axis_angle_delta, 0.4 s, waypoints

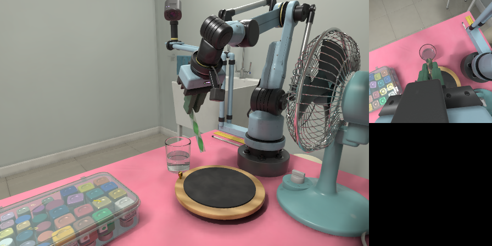R 230 -82 218, -19 -55 -81, -97 24 6, 13. Camera 633 367 365, -61 -73 -30, -76 65 -1

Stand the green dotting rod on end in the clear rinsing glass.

position: -0.2 -3.9 1.8; rotation: -0.97 0.18 -0.17 18.5; gripper: 0.0
